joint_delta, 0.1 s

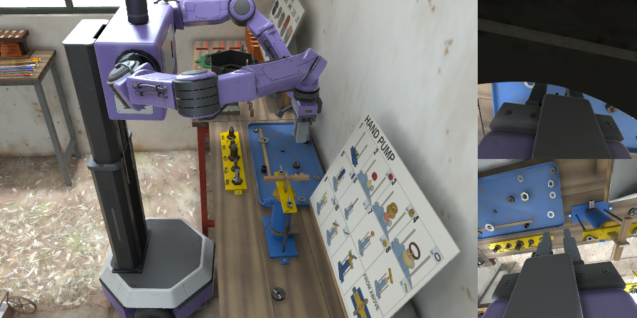R joints 118 49 63 97 -42 -100 68, 525 -243 272, 0 0 -100, 9 -100 0, 24. L joints 102 4 34 69 -52 -46 70, 609 95 40, 21 2 -98, 9 -100 0, 34. Torso joints 809. Base. Camera 339 -1198 931, 1 79 -62, 100 0 2

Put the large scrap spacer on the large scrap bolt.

R500500500501500500500500 L482493493485494512498500 B500500500
